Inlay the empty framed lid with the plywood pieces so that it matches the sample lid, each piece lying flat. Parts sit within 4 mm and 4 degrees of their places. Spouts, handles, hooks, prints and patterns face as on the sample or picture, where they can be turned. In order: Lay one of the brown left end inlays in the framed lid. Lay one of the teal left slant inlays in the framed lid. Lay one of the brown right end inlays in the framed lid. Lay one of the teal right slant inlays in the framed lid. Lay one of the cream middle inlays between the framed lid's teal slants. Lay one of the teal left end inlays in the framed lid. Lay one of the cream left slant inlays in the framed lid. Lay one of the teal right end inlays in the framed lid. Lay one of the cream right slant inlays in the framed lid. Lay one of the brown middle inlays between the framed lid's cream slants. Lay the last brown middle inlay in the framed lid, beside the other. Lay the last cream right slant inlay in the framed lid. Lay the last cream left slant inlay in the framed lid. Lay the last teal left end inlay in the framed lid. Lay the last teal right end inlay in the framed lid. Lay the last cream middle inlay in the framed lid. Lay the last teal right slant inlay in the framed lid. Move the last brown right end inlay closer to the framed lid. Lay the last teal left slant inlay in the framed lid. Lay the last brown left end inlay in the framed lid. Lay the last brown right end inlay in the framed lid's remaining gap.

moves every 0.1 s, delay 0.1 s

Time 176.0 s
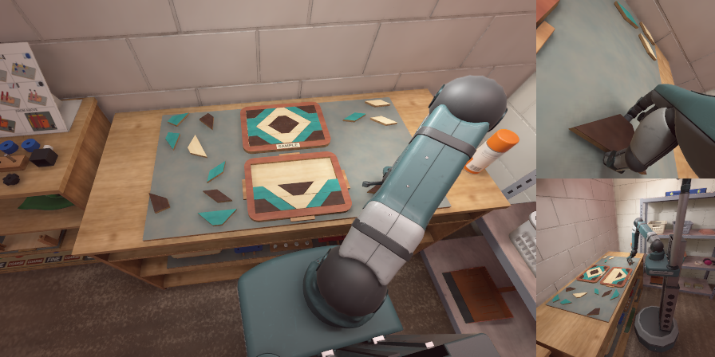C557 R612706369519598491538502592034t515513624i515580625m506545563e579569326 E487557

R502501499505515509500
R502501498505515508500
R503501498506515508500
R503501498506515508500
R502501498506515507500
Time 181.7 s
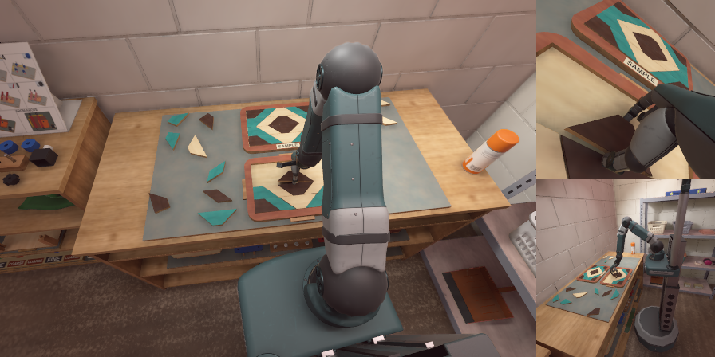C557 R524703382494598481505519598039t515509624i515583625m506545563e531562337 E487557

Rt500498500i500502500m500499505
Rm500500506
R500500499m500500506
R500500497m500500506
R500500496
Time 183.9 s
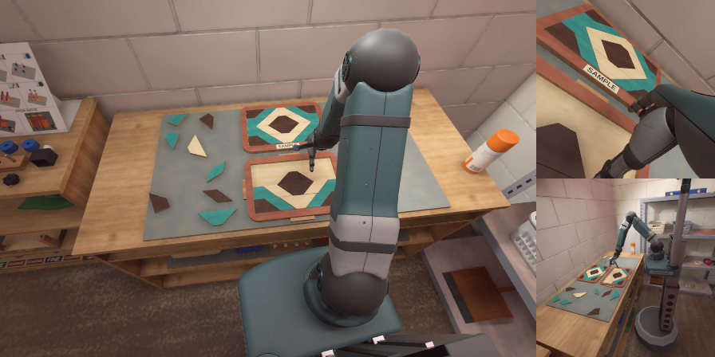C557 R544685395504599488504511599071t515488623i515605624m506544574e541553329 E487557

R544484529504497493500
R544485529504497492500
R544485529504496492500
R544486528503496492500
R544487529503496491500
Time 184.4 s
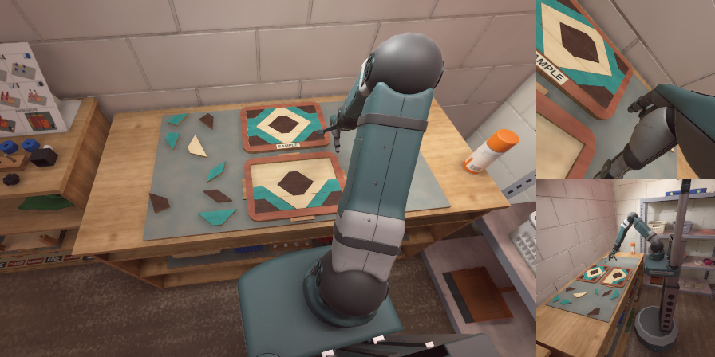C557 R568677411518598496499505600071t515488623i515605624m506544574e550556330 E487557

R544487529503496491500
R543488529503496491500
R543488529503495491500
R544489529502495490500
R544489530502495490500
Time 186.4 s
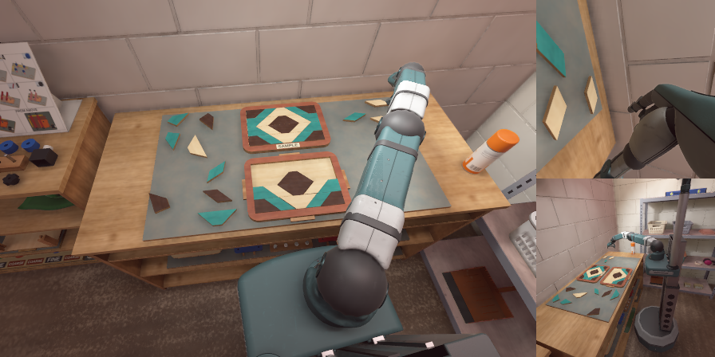C557 R634665456562578513475504597071t515488623i515605624m506544574e572603345 E487557

R500513500e500513500
R500519500e500517500
R500521500e500519500
R500520500e500519500
R500517500e500517500
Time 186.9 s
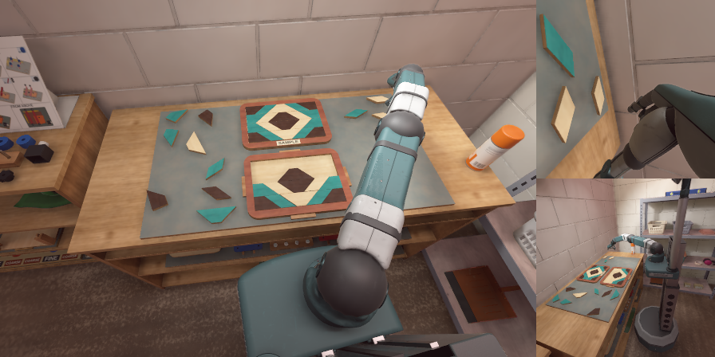C557 R634666456562578513475504597071t515488623i515605624m506544574e572604345 E487557

R500515500e500516500
R500515500e500516500
R500515500e499515499
R500517500e499517499
R500519500e499519499
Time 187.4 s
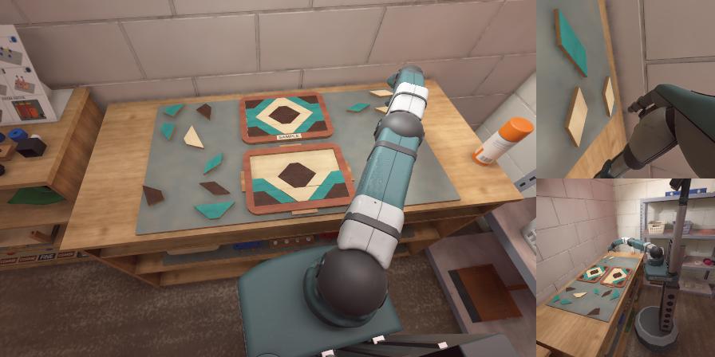C557 R634666456562578513475503597071t515488623i515605624m506544574e572604345 E487557

R500520500e500520499
R500519500e500519500
R500517500e499517499
R500516500e499517500
R500518500e500519499
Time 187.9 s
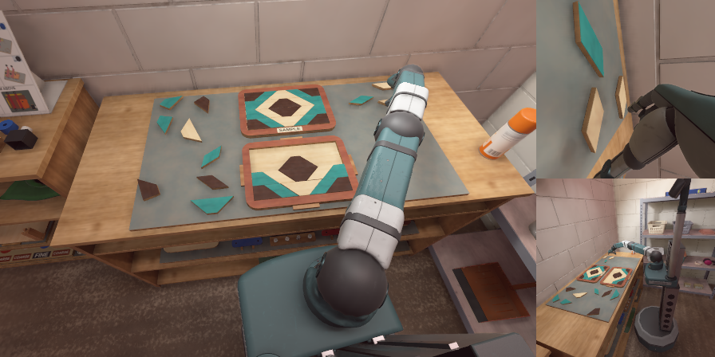C557 R634666456562577513475503597071t515488623i515605624m506544574e572604345 E487557

R500518500e499519500
R500515500e500516499
R500508500e499510499
hold
hold
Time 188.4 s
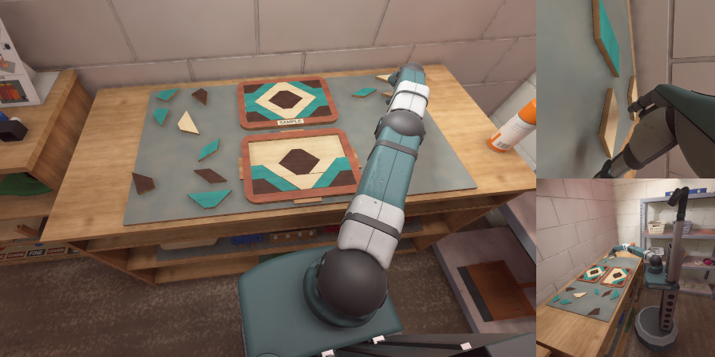C557 R634664456562577513475503597071t515488623i515605624m506544574e572603345 E487557

hold
hold
hold
R497507500
R496513500
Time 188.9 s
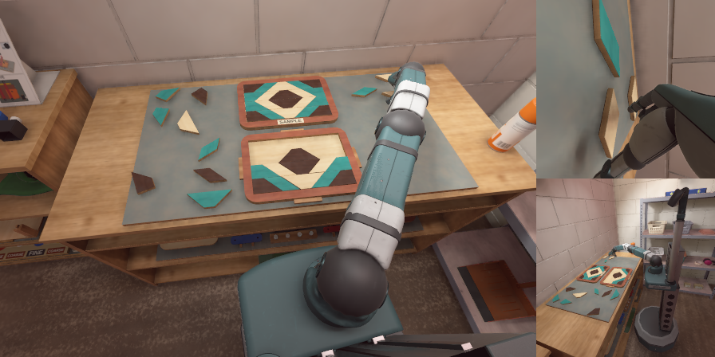C557 R634664456562577513475503597071t515488623i515605624m506544574e572603345 E487557

R497515501
R499512500
R500507495
R500503488
R500500484500501500500
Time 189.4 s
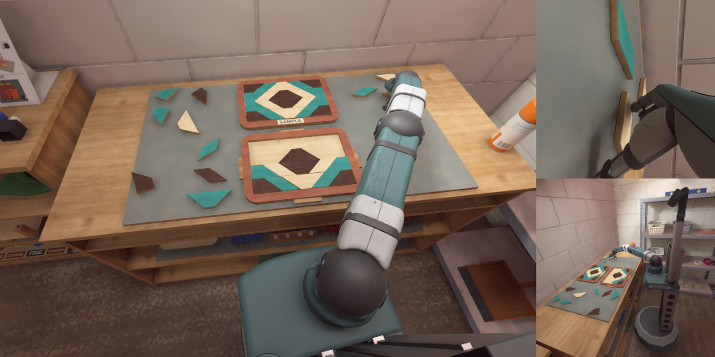C557 R632670455562578513475503597071t515488623i515605624m506544574e572604345 E487557

R501500482500501500500
R502500482500501500500
R502500482500501500500
R503500482500502500500
R504500482
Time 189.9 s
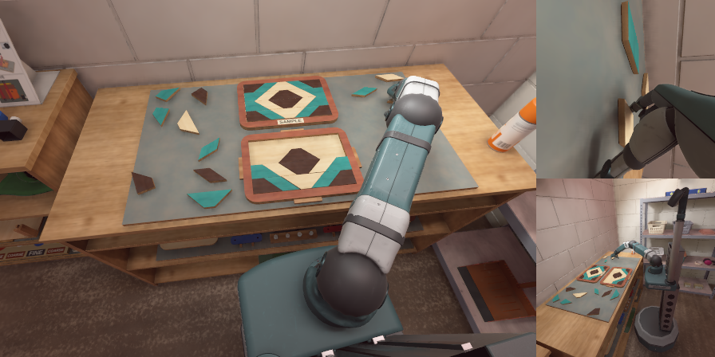C557 R633670445562577512477503597071t515488623i515605624m506544574e572590341 E487557

R505500482499502500500
R505500483
R506500483500502500500
R507499483500502500500
R508500483500502500500
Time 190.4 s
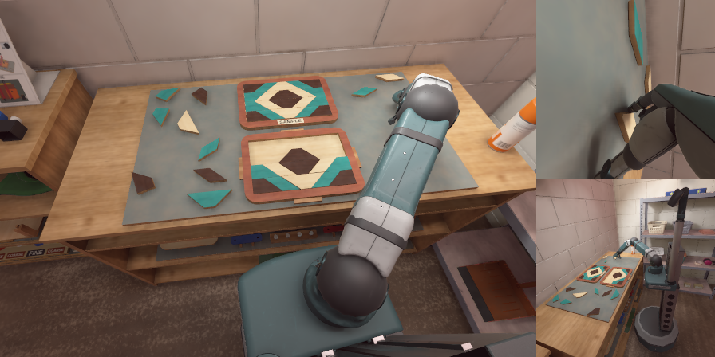C557 R636670436563577510481503598071t515488623i515605624m506544574e573582338 E487557

R508500484500503500500
R508500484
R508498486500502500500
R506490491
R503481497499501501500
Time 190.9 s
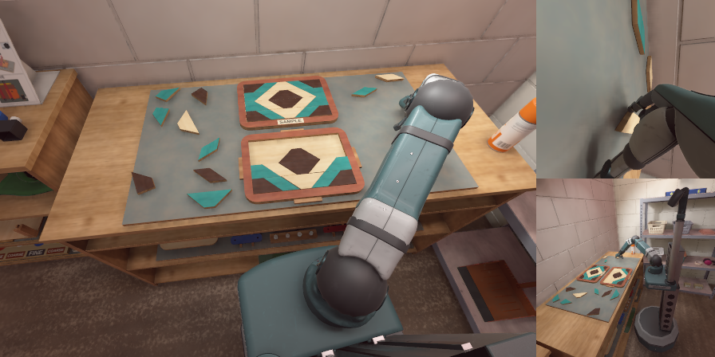C557 R639670427563577508485503599071t515488623i515605624m506544574e575577334 E487557

R504477504500504505500
R506480509500507509500
R509488513500509511500
R509494515501511512500
R509499515501512513500
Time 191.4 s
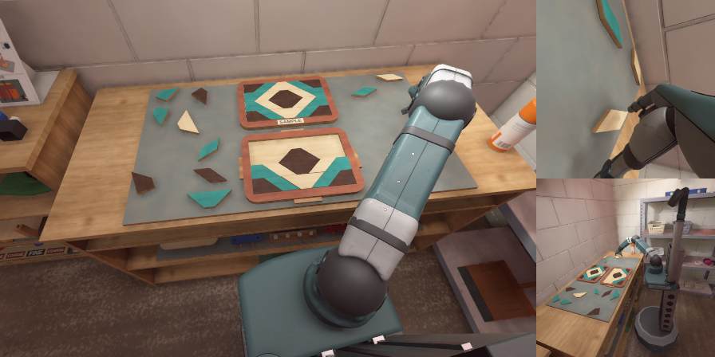C557 R642661431552585501495502600071t515488623i515605624m506544574e575576334 E487557

R509502515500511512500
R508508513500510510500
R506513509501508508500
R503509505501504504500
R501503502500501501500
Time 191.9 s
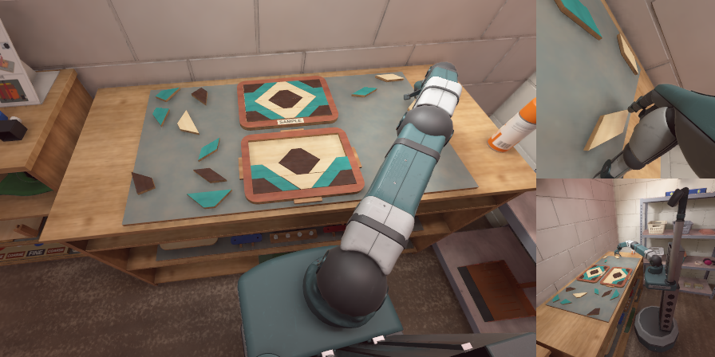C557 R646665437534594493513502599071t515488623i515605624m506544574e579595339 E487557

hold
hold
R497505503499495496500
R495509505498490492500
R495512504499492493500
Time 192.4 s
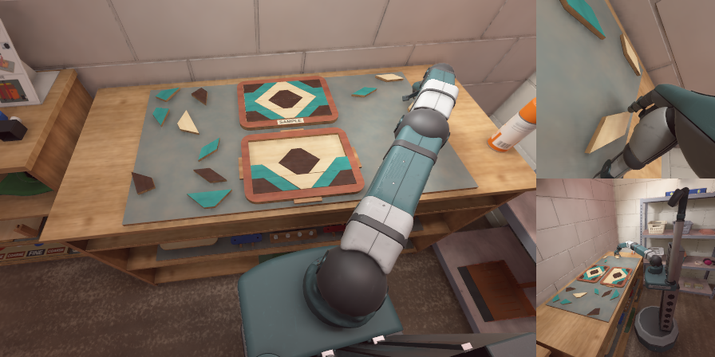C557 R645666438538592494509503600071t515488623i515605624m506544574e579597339 E487557

R498512502500496497500
R503508498500498498500
R506503494
R509500491500500498500
R510500489500500498500
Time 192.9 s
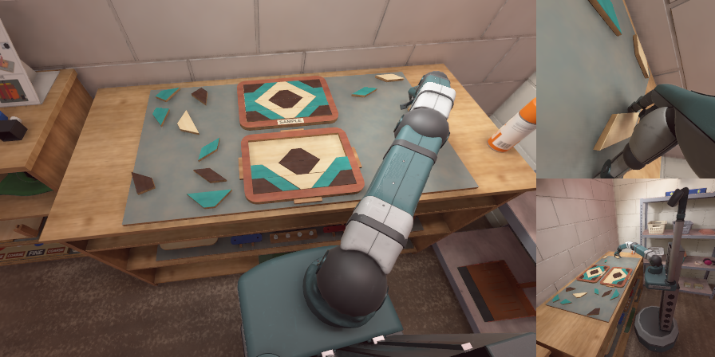C557 R646670437544590496503503600071t515488623i515605624m506544574e579597339 E487557

R510500488500500498500
R510500487500500498500
R508500486500500498500
R507500486500500498500
R506500486500500498500
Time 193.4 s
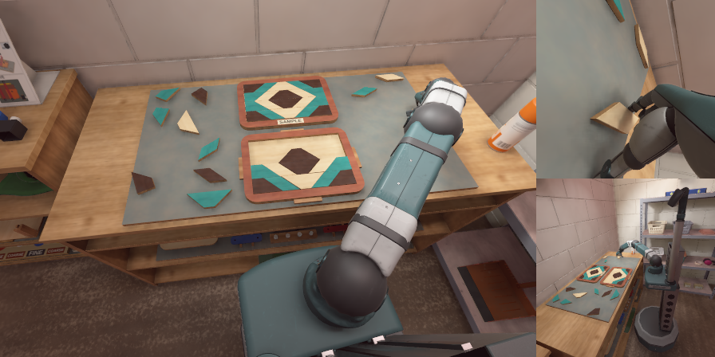C557 R651670431548588496503503600071t515488623i515605624m506544574e581591337 E487557

R506500485499500498500
R505500485499500498500
R504499486500500498500
R502490492
R500482498
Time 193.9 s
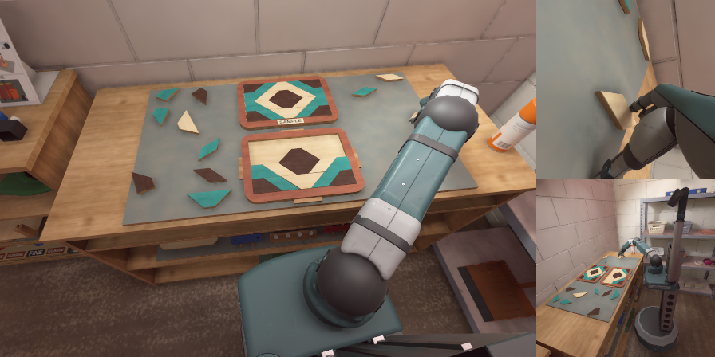C557 R654670423551586496503503600071t515488623i515605624m506544574e582584333 E487557

R493480508500499501500
R486485515501498501500
R484496516
R487507513501499501500
R493508508
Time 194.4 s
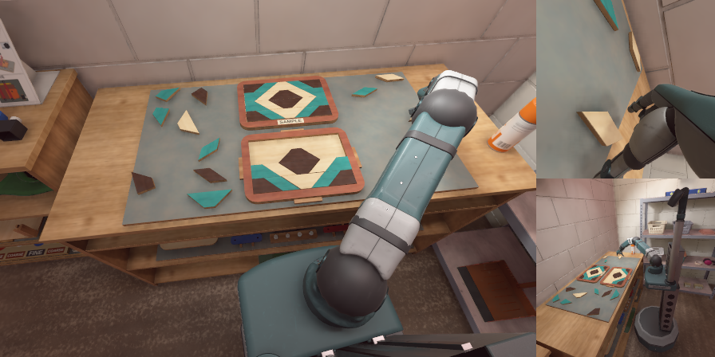C557 R649663429550586498501502600071t515488623i515605624m506544574e579581334 E487557

hold
hold
hold
R502506501500504504500t500505501i500495501
R505513502500507507500t500511501i500488501
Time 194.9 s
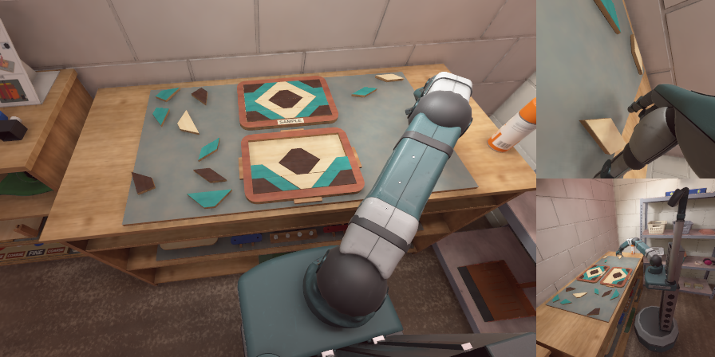C557 R648665430549587498501501600071t515488623i515605624m506544574e579583335 E487557

R504515501500505506500t500512501i500487501
R501512500500502502500t500513500
R500506500t500511500i500491499
Rt500512500i500489500
Rt500506500i500493500
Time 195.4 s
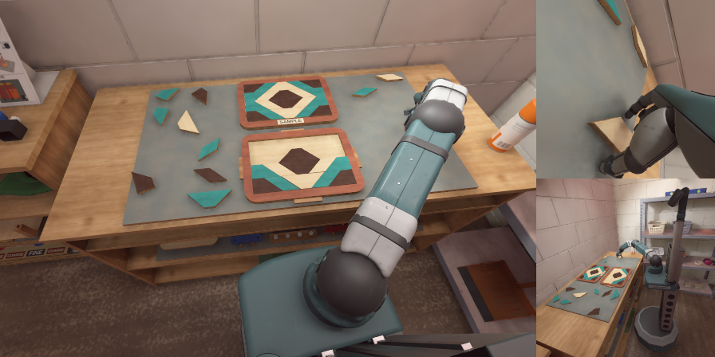C557 R649671431543590495507502600043t515508624i515587625m506544574e580589336 E487557

Rt500505500
Rt500508500i501492500m500500497
R500501499t500507500
Rt500509499i501489500m500500497
R500501499500501501500t500509499i501489499m500500497
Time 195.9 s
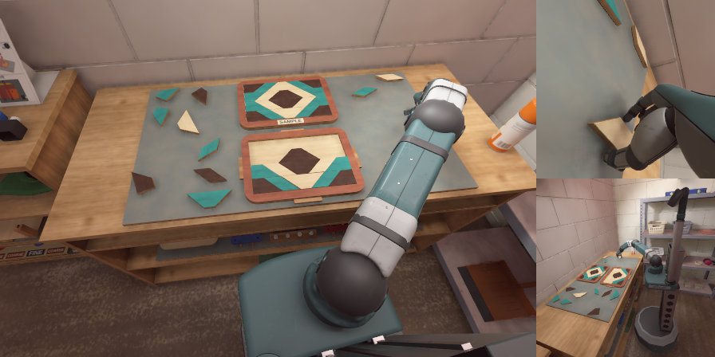C557 R649671431543590496507501600029t515518624i515581625m506544571e580589336 E487557

R501501499500506506500t500508499i501489499m500500497
R503500500501511510500t500508499i501489499m500500497
R504500500502513512500t500507499i501490499m500500497
R503500499502513511500t501508499m500500497
R502500499501509507500m500500497
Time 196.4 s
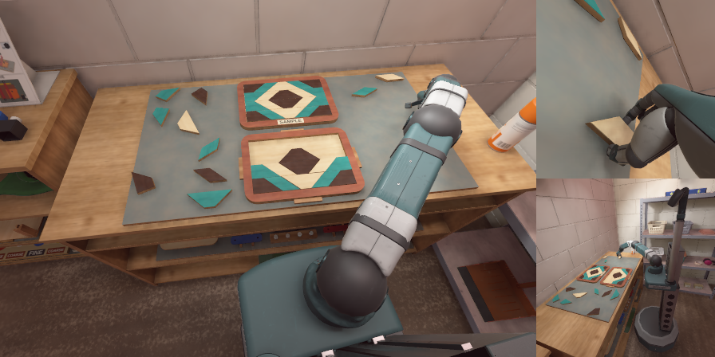C557 R649670431527596492525501597020t515523624i515573625m506544566e582594337 E487557

Ri501491499m500500497
Rt501509498
Rt501510498i501490498m500501498
R502501499500501501500
R503501499501506505500
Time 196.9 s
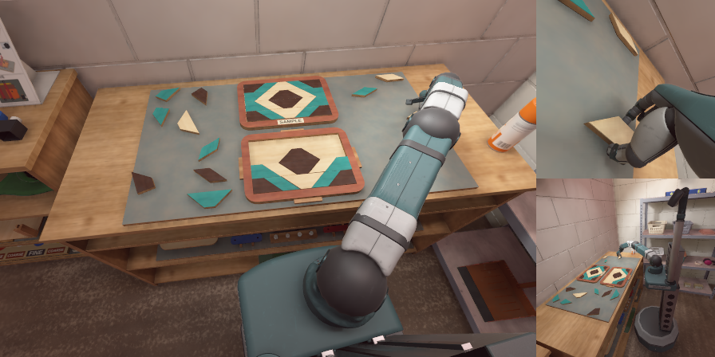C557 R649670431524597491528502596020t516524624i516573625m506545563e582595337 E487557

R503501499503512509500
R503501499504515510500
R503501499505515510500
R503501499505515510500
R502500498505516510500
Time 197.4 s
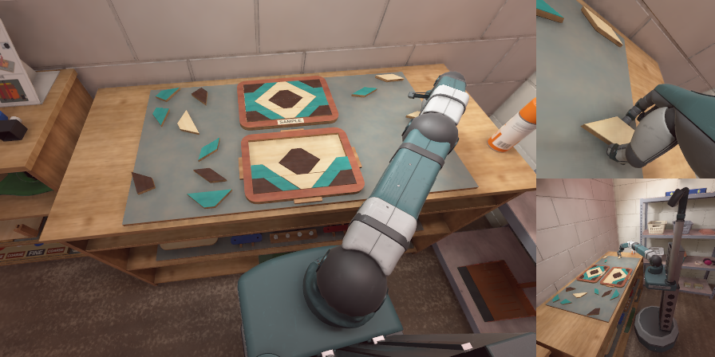C557 R649670431505600495552501586020t515524624i516573625m506545563e584599337 E487557

R502500498506516509500
R502501498507515508500
R502501498507515508500
R502500498507516508500t501509499i500491499
R502500498508515508500t502510498i500490498
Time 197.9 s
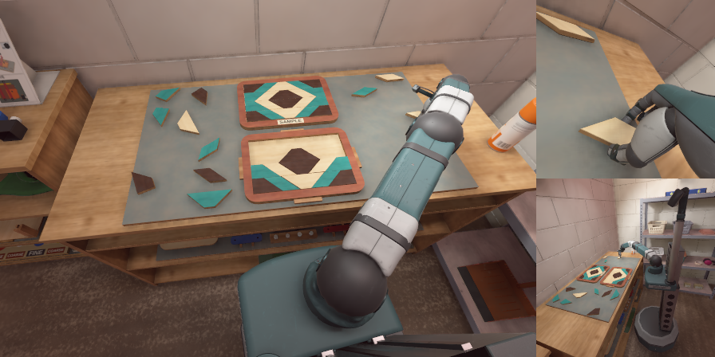C557 R649671430491599507572502569020t514524624i516573625m506545563e584596336 E487557

R501501498509515507500
R500501497510515507500t503510498
R500501497510515506500i501490499
R501501498511514506500
R500501498511514506500
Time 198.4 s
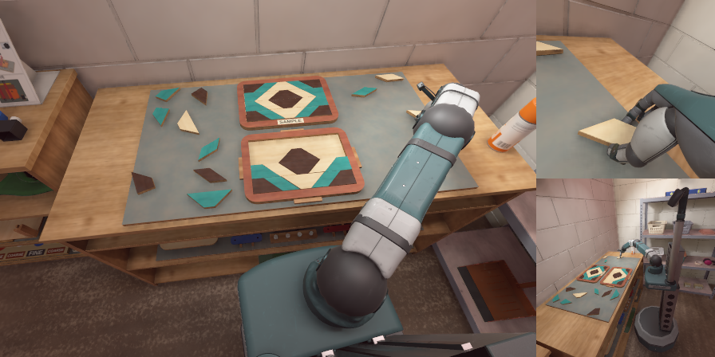C557 R650670430483593531589501545020t515524624i515573625m506545563e584588333 E487557

R500502497512513506500
R500502497513512505500
R499502497513512504500
R499503497514511504500
R499503497515511504500
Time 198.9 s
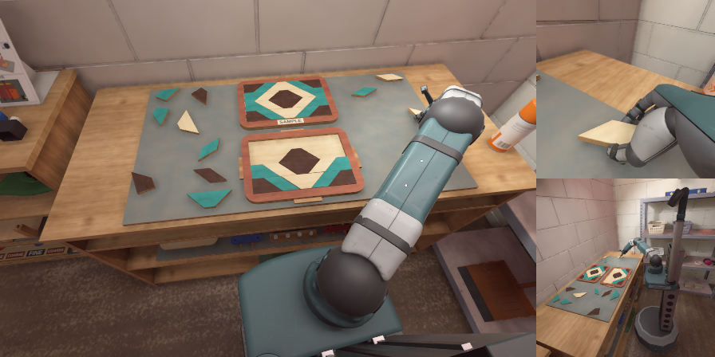C557 R650671430485583554597501525020t516524624i515573625m506545563e583584332 E487557

R499501497514510504500
R499492499509506502500
R500480500
R499466500
R495459498499499500500t500506499i501494499
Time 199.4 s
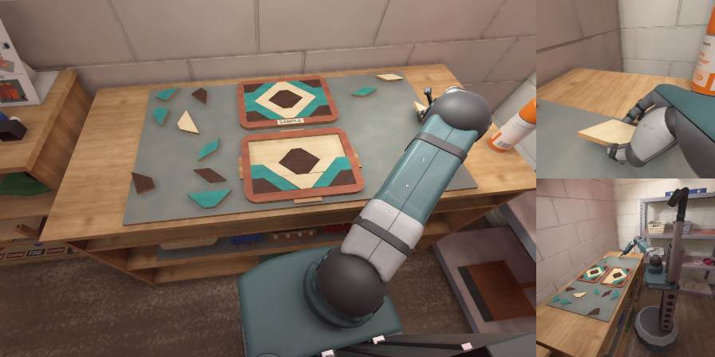C557 R650665429489572569599502514020t517524624i515573625m506545563e583579330 E487557

R478466491497497501500t499503499i500496499m500500501
R462478485495495501500m500499503
R453487482494494501500t500504499
R451492480494494501500t500506499i501494499
R450495480494493501500t500508499i501493499
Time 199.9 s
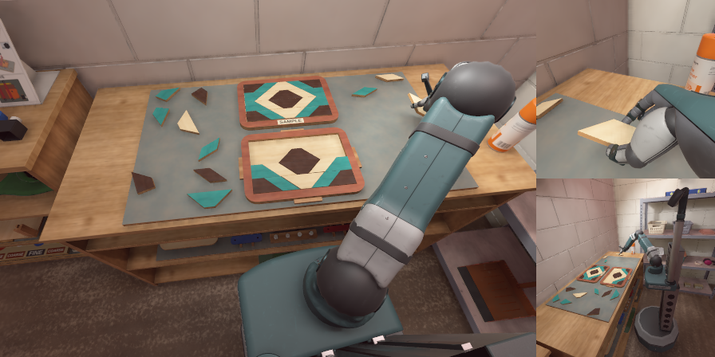C557 R633651422483576563598504521021t516523624i514573625m506544565e574562324 E487557

R450496481493492501500t500509499i501492499m500501499
R449497481493492501500t500510498i501491499m500501498
R450498481493492501500t500510498i501490499
R449499481493492501500i502490498m500500498
R449499481494491501500
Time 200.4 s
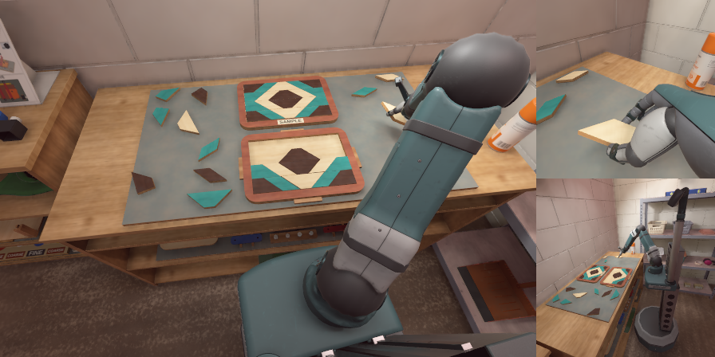C557 R607650410474582551594508534020t516524624i514573626m506545564e562548316 E487557

R449500482494491501500t500508498
R449500482493490501500t500509498
R449501482493489501500t500510498
R448502481493489500500
R448503481494489500500
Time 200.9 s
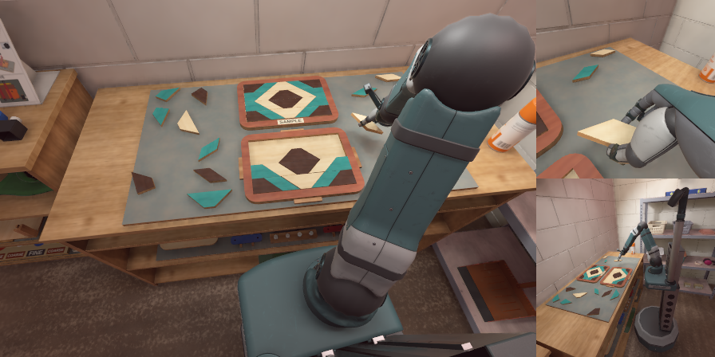C557 R580650399466587536586514548020t515523624i515573625m506545563e551539308 E487557

R448504481494488500500
R448505482493488500500
R449507482493487500500
R451511483494487500500
R456517485495489500500
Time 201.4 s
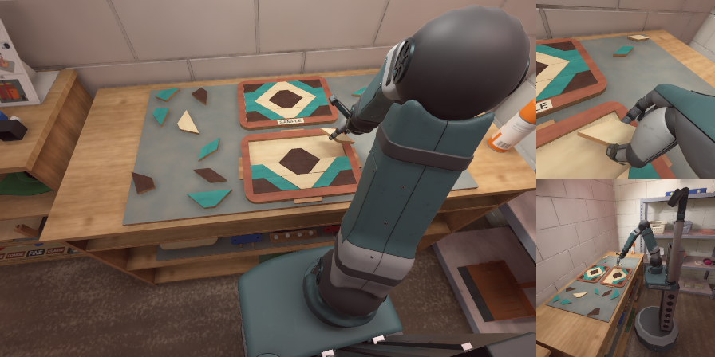C557 R553653388460590518574520565020t515523624i515573625m506545563e542535301 E487557

R472523492497493500500
R488526498t501509498i501492499
R496518500t501508498i501493499
Rt501504500i500497500m500500501
Rm500500502
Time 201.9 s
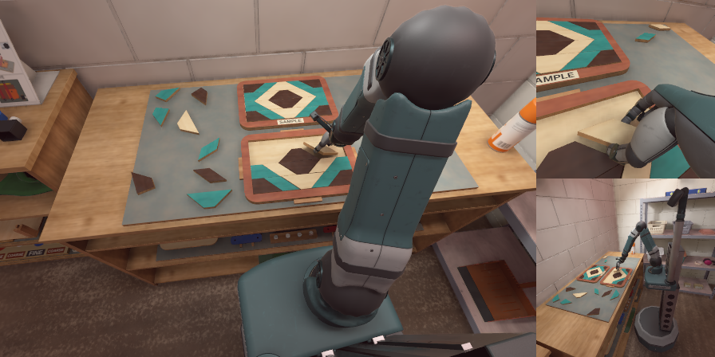C557 R543663384459591511568523570020t516523624i516573625m506545563e540537307 E487557

Ri500496499m500500503
R500501501
R499505501501502501500
R498509500502504502500
R499510500502503502500
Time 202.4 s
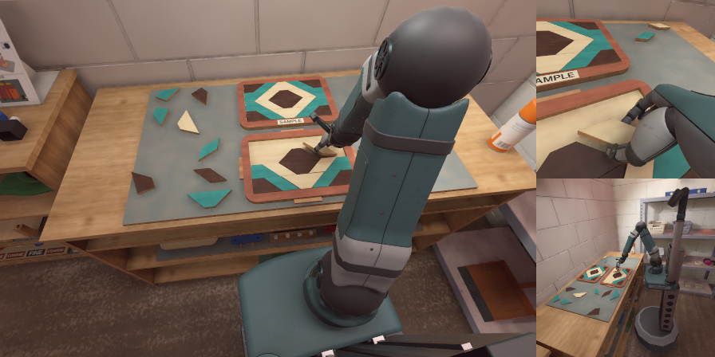C557 R543664385458590513569523569021t516523625i515573625m506545566e540538308 E487557

R500507501
R500504500
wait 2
Rt499505499m500499501
Rt499504499i500497500
Rt500501500i500499500m500500501
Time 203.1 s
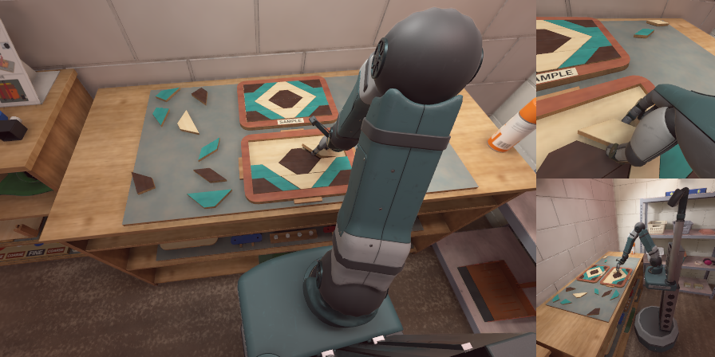C557 R543667385457589515570522568021t516523625i515573625m506544566e540539311 E487557

Rt500499500i500501500m500501499
Rt500496500i500503500
Rt500495500i500504500
hold
Rt500495500i500501500m500499503
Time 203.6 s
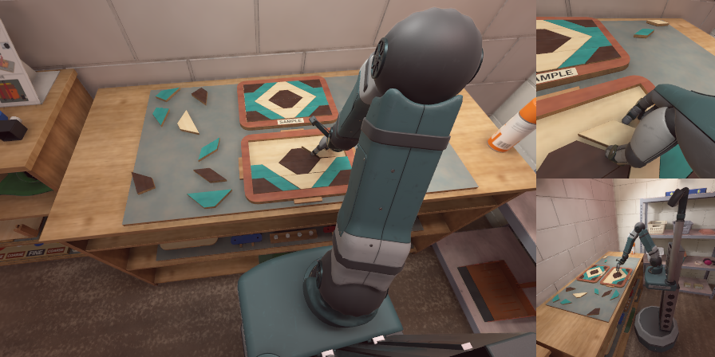C557 R543667385457589515570522568026t516520625i515577625m506545566e540539311 E487557

Rt499497500m500499505
Rm500499507
R500500498
R499500496m500500504
R498500495
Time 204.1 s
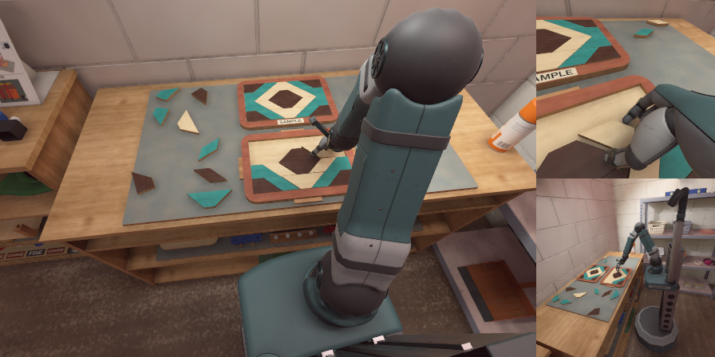C557 R543667384457589515570522568030t515516625i515578625m506544573e540539310 E487557

R498500496
R500500497
R502500497500501500500
hold
hold
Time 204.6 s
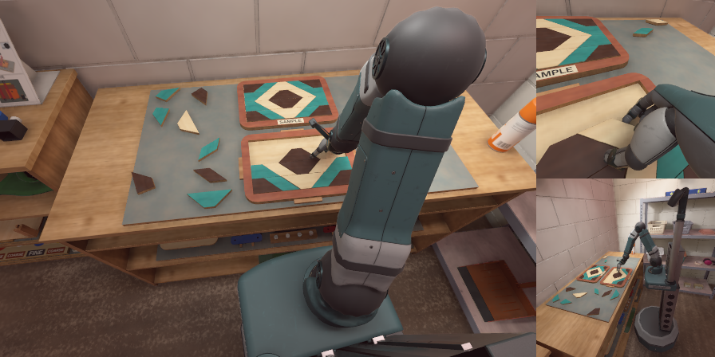C557 R543667382457589515570522567030t515516625i515578625m506544574e540539309 E487557

hold
R501500502
R502497503
R502488502
R501479500500499499500
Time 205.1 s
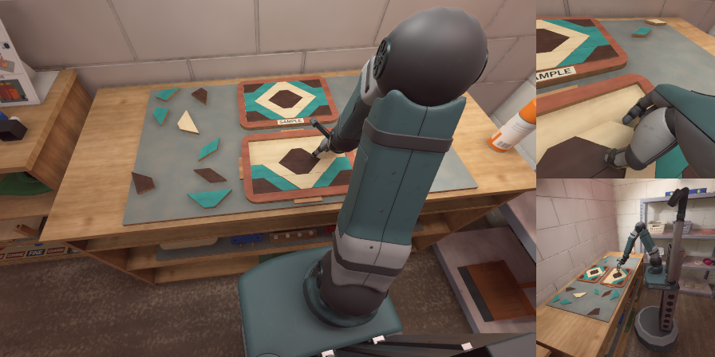C557 R543666383457589515571522567030t515516625i515578625m506544574e540538309 E487557

R499475497500495497500
R498477496500490494500
R498480496500486491500
R498484496500485491500
R497487495500485491500
